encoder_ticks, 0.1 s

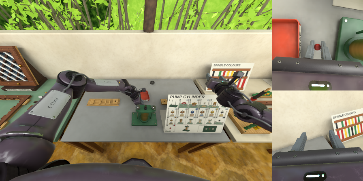R joints 76 87 -96 115 13 -41 -93, 618 -424 357, 96 -24 -17, -24 -97 0, 61. L joints 84 16 -124 66 -26 20 -109, 584 -4 55, 9 -49 -86, -99 -17 -1, 17. Torso joints 821. Base. Camera 135 5 711, 67 7 -74, 10 -99 0
2918,3041,952,3361,2194,1576,985,61,3007,2225,636,2797,1756,2272,813,17,821,0,0,2048

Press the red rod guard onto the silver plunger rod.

2918,3041,952,3361,2194,1576,985,61,3059,2285,668,2885,1715,2220,883,9,821,0,0,2048
